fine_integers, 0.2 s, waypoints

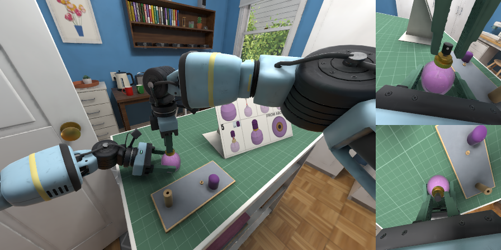R 581 -13 101, 0 0 -100, -99 -14 0, 28. L 581 -17 33, 0 -95 -30, -100 0 1, 70. Base. Camera 244 -17 372, 85 -16 -50, -18 -98 0
58095,-1258,10119,-23709,20606,-39,2782,58104,-1729,3251,14364,-14251,10453,7032,0,0,0

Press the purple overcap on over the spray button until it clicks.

58094,-1259,11219,-23716,20542,-115,2782,58063,-1749,3070,14392,-14243,10391,6057,-54,-46,1
